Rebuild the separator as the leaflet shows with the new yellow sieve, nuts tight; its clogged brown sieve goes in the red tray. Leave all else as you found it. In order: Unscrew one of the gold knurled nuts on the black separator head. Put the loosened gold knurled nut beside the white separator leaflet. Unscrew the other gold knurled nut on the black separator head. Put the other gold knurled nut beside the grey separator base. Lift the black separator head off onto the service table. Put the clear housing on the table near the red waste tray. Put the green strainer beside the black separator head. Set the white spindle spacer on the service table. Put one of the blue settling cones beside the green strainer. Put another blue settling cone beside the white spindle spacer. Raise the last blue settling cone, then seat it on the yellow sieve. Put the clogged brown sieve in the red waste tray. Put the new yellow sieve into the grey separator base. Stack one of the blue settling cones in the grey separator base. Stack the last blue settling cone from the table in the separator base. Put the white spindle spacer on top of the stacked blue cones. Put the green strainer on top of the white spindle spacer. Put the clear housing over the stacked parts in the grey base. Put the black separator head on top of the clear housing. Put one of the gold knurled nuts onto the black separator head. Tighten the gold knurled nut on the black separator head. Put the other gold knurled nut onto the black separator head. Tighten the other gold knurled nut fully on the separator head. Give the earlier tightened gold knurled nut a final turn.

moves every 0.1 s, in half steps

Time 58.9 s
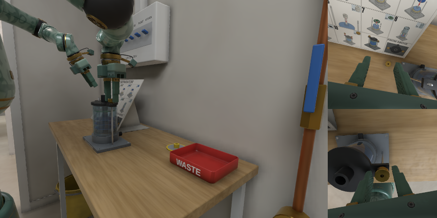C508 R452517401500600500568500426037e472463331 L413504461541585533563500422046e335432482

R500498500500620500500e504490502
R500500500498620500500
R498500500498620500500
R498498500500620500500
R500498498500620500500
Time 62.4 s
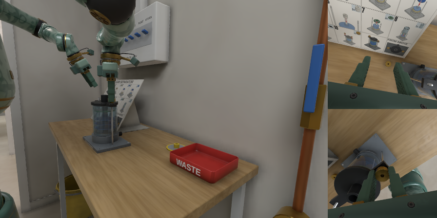C508 R451517401500600499533499406024e472462332 L413504461541585533563500422046e335432482

R500498500502380500500
R500498500502380500500
R500498500502380500500
R500498500502380502500
R500498500502380502500e490520495
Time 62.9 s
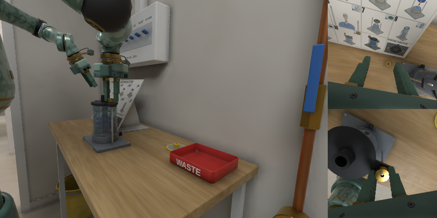C508 R451517401500600499599500489024e470465331 L413504461541585533563500422046e335432482

R500498500502384500500
R500498500500400500500
R500498500500420500500
R500498500502454500500
R500498500500484500500
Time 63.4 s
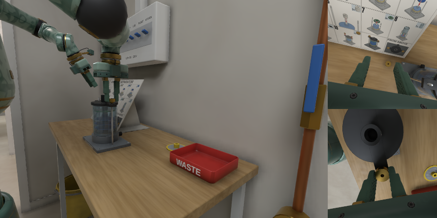C508 R451517401500600500577500564024e468468331 L413504461541585533563500422046e335432482

hold
hold
R500498500500524500513
R500498500500552500500
R500498500500582500500
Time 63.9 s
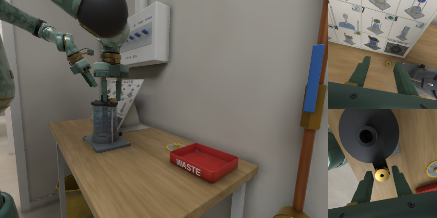C508 R452517401500600500586500550037e469467331 L413504461541585533563500422046e335432482

R498500498500606502500e506494498
R500500498500616500500
R500500498500616500500
R500498500500616500500
R498500500500616500500
